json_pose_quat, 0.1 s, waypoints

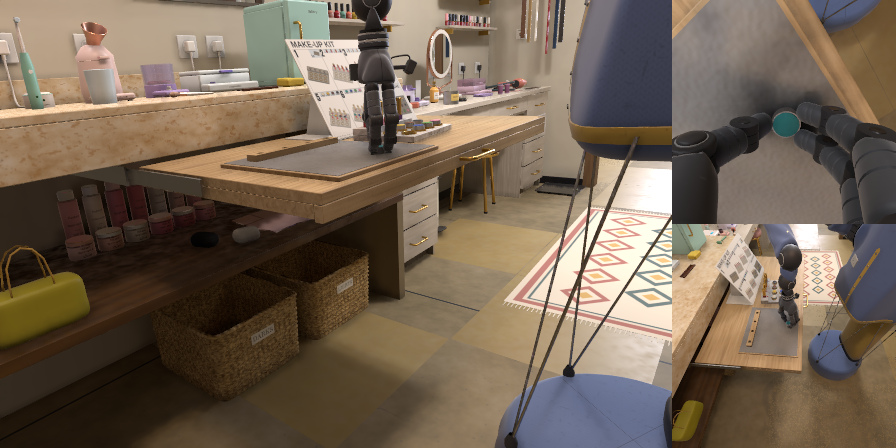R 521 93 849, -1 3 -100, -58 81 3, 22, tips 0 -23 177, 15 22 178, -15 21 178. Base. Camera 164 985 987, 44 -84 -31, -89 -44 -7
{"arm": {"position": [0.521, 0.093, 0.849], "rotation": [0.003, 0.305, -0.952, -0.014], "gripper": 0.022, "thumb": [0.000, -0.023, 0.177], "index": [0.015, 0.022, 0.178], "middle": [-0.015, 0.021, 0.178]}, "base": [0.000, 0.000, 0.000]}

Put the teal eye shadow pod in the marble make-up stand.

{"arm": {"position": [0.522, 0.093, 0.848], "rotation": [0.004, 0.309, -0.951, -0.014], "gripper": 0.007, "thumb": [0.000, -0.021, 0.176], "index": [0.015, 0.019, 0.178], "middle": [-0.015, 0.020, 0.178]}}
